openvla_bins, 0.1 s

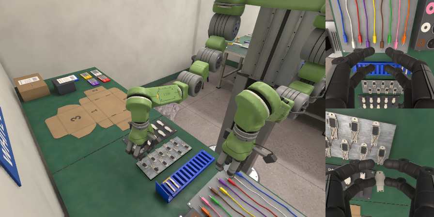R -81 178 704, -3 81 59, -60 45 -65, 13, tips 18 -15 131, 18 14 130, -18 15 131, -18 -15 131. L 213 189 555, -3 81 59, -75 37 -55, 18, tips 18 17 147, 18 -17 146, -18 -17 146, -18 17 146. Base. Camera 636, 2 -81 -59

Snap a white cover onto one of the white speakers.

129 130 126 127 135 132 26 128 128 128 128 128 128 128 128 128 128 128 128 128 128 128 128 128 128 37 128 128 128 128 128 128 128 128 128 128 128 128 128 128 128
